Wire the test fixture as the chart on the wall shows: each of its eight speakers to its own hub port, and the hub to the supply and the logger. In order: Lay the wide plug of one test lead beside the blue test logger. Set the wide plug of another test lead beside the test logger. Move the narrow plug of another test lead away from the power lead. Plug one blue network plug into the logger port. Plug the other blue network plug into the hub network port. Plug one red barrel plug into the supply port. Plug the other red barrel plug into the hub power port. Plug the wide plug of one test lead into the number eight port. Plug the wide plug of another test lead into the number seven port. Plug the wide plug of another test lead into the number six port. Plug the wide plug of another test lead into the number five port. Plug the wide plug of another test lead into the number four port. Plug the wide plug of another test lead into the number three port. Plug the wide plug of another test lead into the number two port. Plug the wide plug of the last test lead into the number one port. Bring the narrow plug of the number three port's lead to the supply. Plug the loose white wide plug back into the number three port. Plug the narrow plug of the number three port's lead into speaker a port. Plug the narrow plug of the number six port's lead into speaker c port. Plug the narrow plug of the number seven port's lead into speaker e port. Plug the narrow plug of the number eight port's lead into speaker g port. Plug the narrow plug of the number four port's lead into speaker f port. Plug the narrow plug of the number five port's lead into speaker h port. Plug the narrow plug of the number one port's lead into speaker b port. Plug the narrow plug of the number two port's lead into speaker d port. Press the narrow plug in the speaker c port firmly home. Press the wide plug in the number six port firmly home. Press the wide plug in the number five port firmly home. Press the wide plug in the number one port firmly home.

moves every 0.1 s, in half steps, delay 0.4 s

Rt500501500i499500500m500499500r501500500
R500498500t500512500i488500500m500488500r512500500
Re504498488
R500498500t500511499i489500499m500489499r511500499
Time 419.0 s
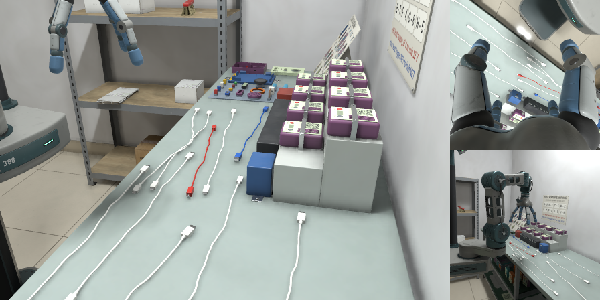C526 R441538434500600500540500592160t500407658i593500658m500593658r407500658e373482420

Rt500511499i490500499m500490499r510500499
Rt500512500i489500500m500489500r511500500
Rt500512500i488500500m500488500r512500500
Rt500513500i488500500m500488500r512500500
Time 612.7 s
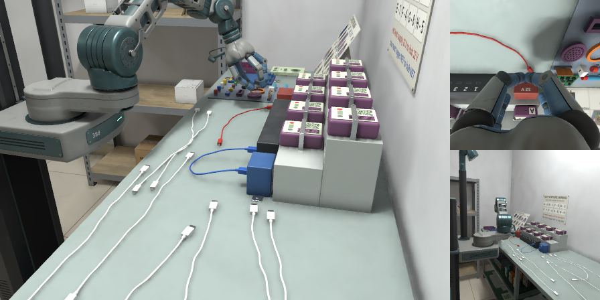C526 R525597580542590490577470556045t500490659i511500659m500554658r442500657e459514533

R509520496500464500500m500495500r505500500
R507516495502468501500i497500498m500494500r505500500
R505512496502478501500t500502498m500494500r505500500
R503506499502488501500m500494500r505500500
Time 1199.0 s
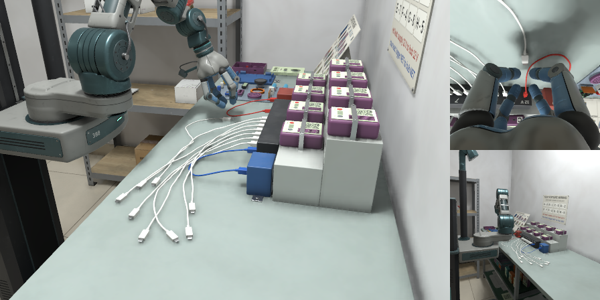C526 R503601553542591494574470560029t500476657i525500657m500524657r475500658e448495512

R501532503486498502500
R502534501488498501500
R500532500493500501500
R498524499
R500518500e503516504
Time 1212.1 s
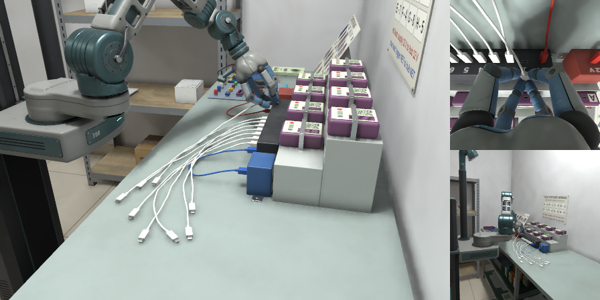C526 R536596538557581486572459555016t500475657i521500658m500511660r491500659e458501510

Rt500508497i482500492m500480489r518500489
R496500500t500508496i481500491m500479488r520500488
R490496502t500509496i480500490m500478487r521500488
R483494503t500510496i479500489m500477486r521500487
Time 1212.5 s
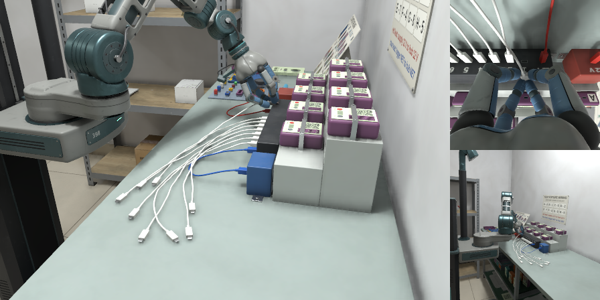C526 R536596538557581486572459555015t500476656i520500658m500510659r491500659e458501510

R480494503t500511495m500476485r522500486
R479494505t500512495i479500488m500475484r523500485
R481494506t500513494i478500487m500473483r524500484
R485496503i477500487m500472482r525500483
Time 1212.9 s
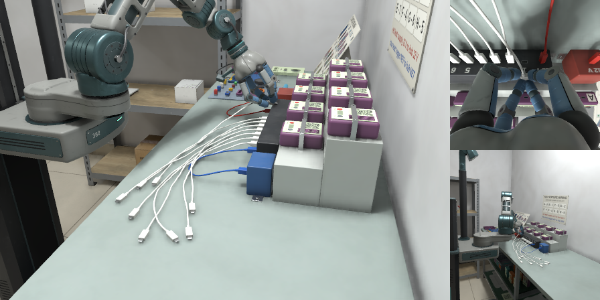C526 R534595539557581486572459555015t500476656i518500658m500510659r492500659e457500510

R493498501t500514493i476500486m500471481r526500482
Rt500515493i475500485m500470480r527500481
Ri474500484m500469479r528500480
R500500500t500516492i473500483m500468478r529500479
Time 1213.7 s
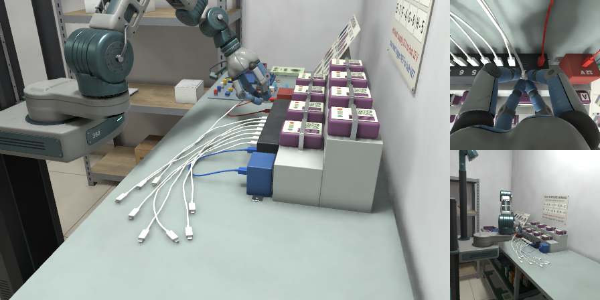C526 R530594540557581486572459555014t500477656i518500657m500510659r493500658e455499510

Rt500517492i476500485m500513504r487500505
Ri479500487m500514504r487500505
Ri483500489m500514503r486500504
Ri485500491m500514503r486500503
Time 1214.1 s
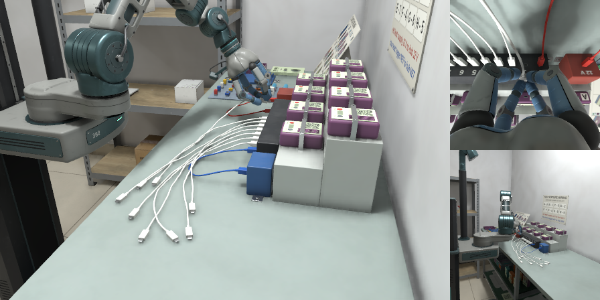C526 R530594540557581486572459555020t500475657i514500656m500514660r488500659e455499510

Rt500520491i486499491m500514502r486500502
Ri487499492m500514502r486500502
Rt499520491i488499493m500514501r486500502
Rt499520490i488499493m500514500r486500501
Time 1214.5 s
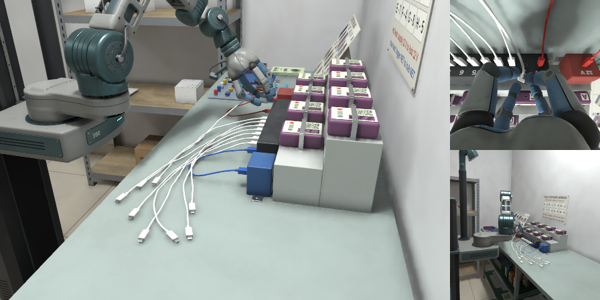C526 R530594540557581486572459555038t500474657i511500655m500531665r473500665e455499510

hold
hold
hold
R490502502
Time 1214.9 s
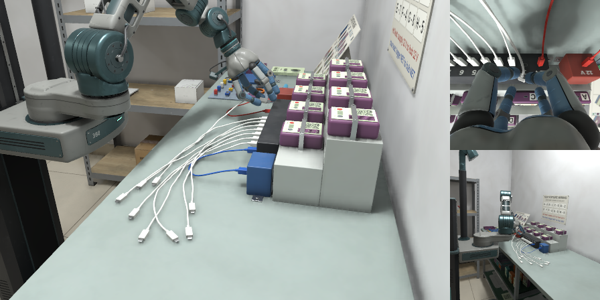C526 R530594540557581486572459555055t500474657i512500655m500548667r456500667e455499510

R479504505
R469512509500502496500
R462524508497504492500
R464540509497506489500
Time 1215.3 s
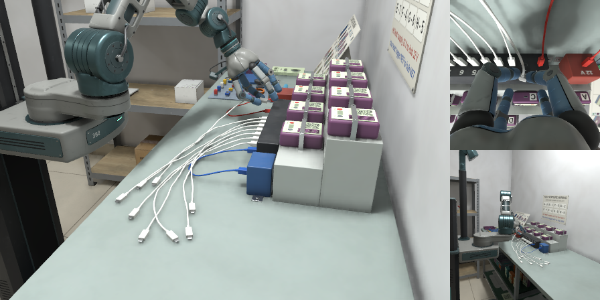C526 R529595540557581486572459555061t500475656i515500656m500555667r449500667e455499510

R471548508496506487500
R481540506496504487500
R489526503498504490500
R495512502
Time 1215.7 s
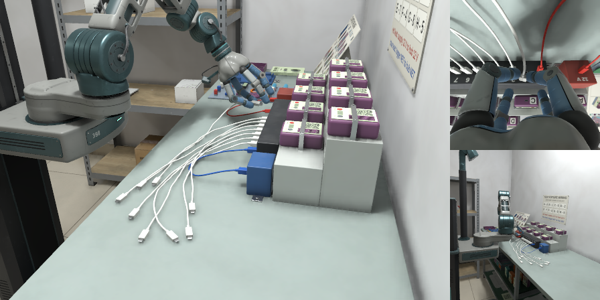C526 R522599542560578484572456554061t500475656i515500656m500555667r448500667e451501515

R497504501498500499500
hold
hold
Rm500505498r495500498
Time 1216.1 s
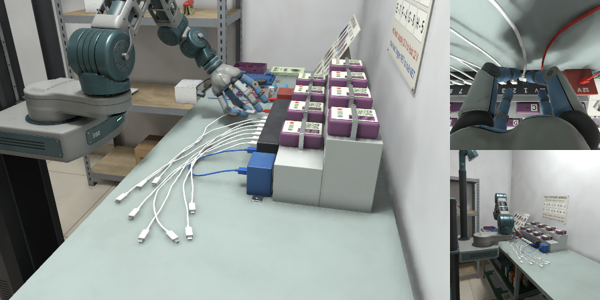C526 R520605542565573481570451553061t500475656i515500656m500555667r448500667e450505522

hold
Rm500505498r495500498
Rm500505498r493500499
Rm500505498r491500499
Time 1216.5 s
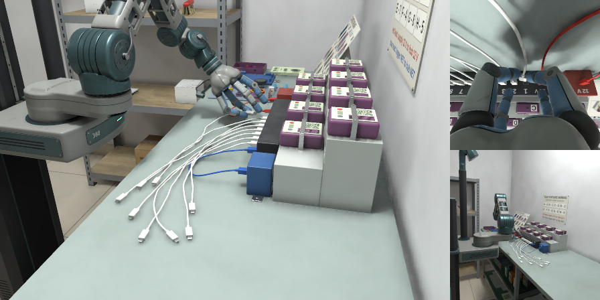C526 R520606543565573480570452553062t500475656i515500656m500556666r448500667e450505522

Rm500505498r491500499
Rm500507498r492500498
hold
hold
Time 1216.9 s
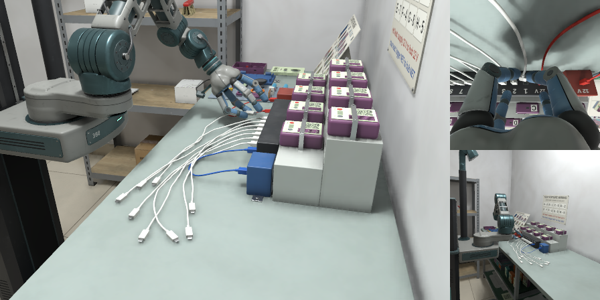C526 R520606543565573480570452553067t500475656i515500656m500562664r441500665e450505522

Rm500509498r491500498
Rm500509498r490500498
Rm500509497r490500497
Rm500508497r491500497
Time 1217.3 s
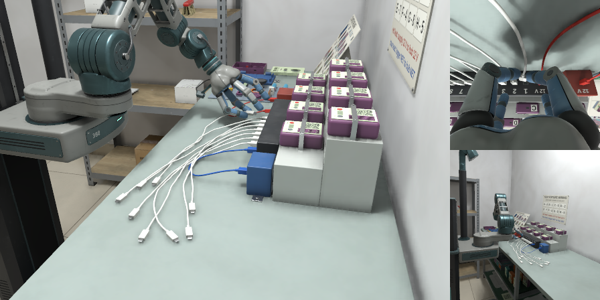C526 R520606543565573480570452553074t500475656i515500656m500569662r432500663e450505522

Rr491500497
Rr492500497
hold
hold
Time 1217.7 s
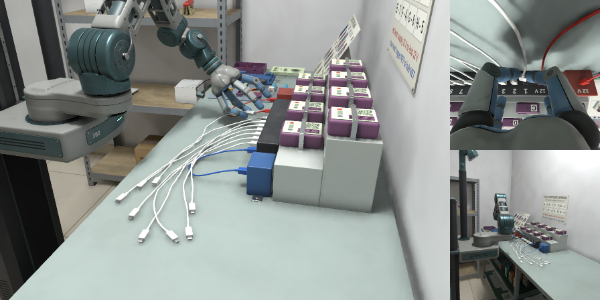C526 R520606543565573480570452553085t500475656i515500656m500579659r421500660e450505522

hold
Rt500511495i491500495
hold
Ri490500495
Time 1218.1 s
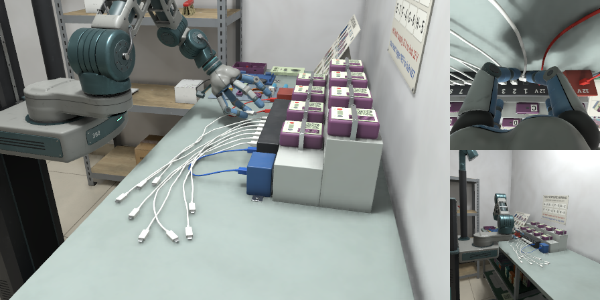C526 R520606543565573480570452553088t500475656i515500656m500582658r413500658e450505522

hold
hold
Rt500508497i491500496
hold
hold
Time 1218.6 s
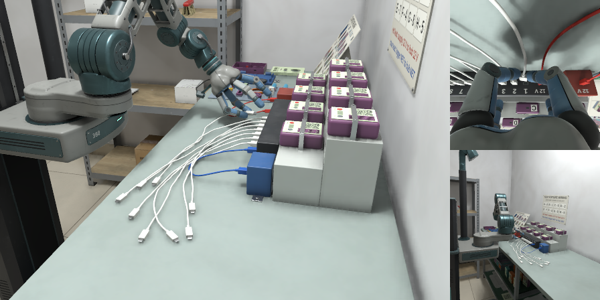C526 R520606543565573480570452553088t500476656i516500657m500582658r413500658e450505522

hold
hold
hold
hold
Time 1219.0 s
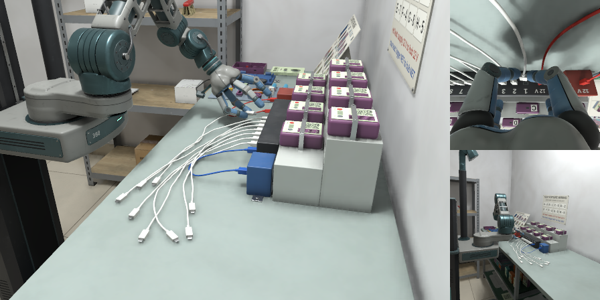C526 R520606543565573480570452553088t500475656i517500657m500582658r413500658e450505522

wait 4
R507500499497502501500
R516502499496502500500
R528502498492504503500
R536502496487504503500
R535502498488504501500
R530502498491504500500
R520500497
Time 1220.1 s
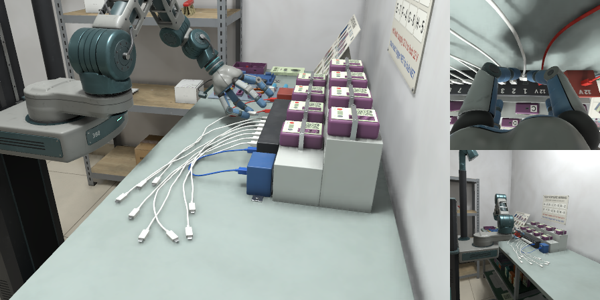C526 R523606542564573477571454553088t500475656i517500657m500582658r413500658e452507524

R510500498
hold
hold
R501500498
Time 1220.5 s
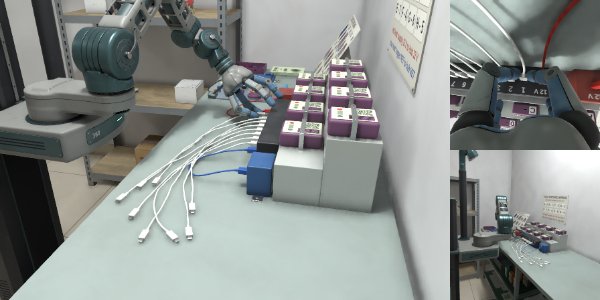C526 R529606541563572470573459555088t500475656i517500657m500583658r413500658e457510528

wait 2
R503500499
R505500498
R506500496
R508500497
R508500497
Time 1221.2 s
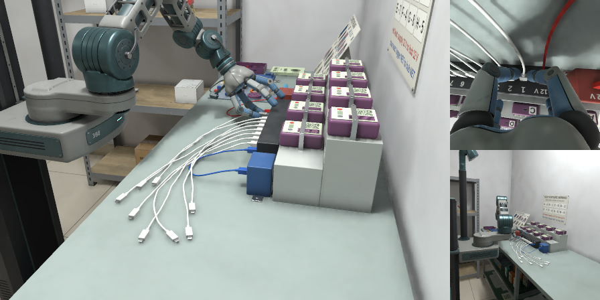C526 R530606541563571470573458555088t500475656i517500657m500583658r413500658e457510527

R507500499
hold
hold
hold
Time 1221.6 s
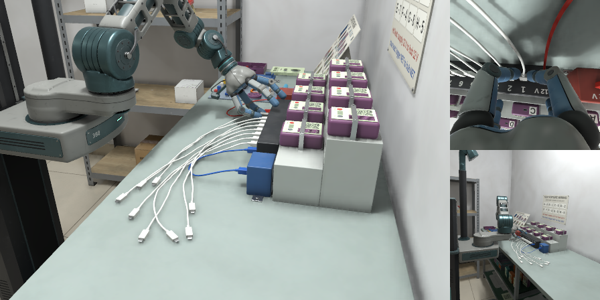C526 R531606541563572470573458555088t500475656i517500657m500583658r413500658e458511527

R504500497m500501500
R506500496
R509500496
R511500492
hold
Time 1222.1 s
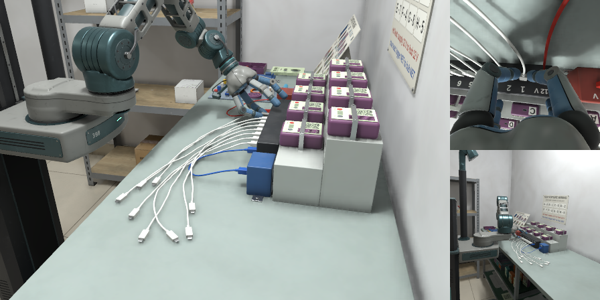C526 R532606541563572470573459555088t500475656i517500657m500583658r413500658e458511527

R509500491m500499500
hold
hold
R505500496
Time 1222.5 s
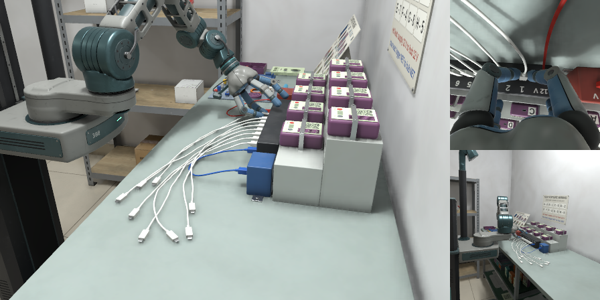C526 R533606541563572470573459555089t500476656i517500658m500584658r413500658e459511527

R504500497
R502500496i494500497m500499500
R501500498
hold
Ri493500497m500499500
hold
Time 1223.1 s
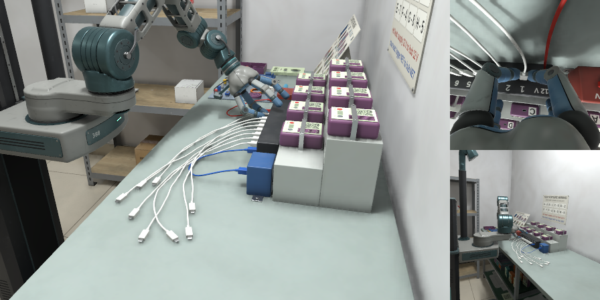C526 R533606541563572471573459555088t500476656i518500658m500583657r413500658e459511527

hold
R496500498m500501500
R490500502
R480500503
R471500508
R469498509
